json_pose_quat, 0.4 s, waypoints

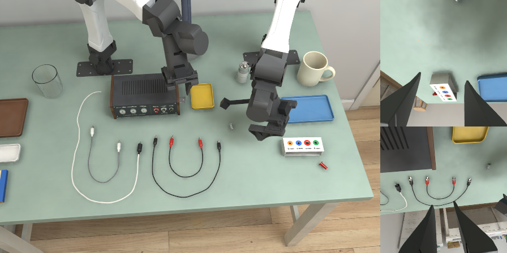R 300 -37 149, 47 10 -88, -17 98 2, 33. L 390 204 69, 23 35 -91, -86 51 -2, 74. Camera 926 -44 998, -51 3 -86, 7 100 -1
{"right": {"position": [0.300, -0.037, 0.149], "rotation": [0.247, -0.082, 0.965, 0.031], "gripper": 0.033}, "left": {"position": [0.390, 0.204, 0.069], "rotation": [0.191, -0.484, 0.849, 0.095], "gripper": 0.074}}

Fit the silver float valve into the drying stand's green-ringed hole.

{"right": {"position": [0.309, 0.097, 0.065], "rotation": [0.244, -0.083, 0.966, 0.031], "gripper": 0.029}, "left": {"position": [0.426, 0.250, 0.069], "rotation": [0.160, -0.661, 0.720, 0.139]}}
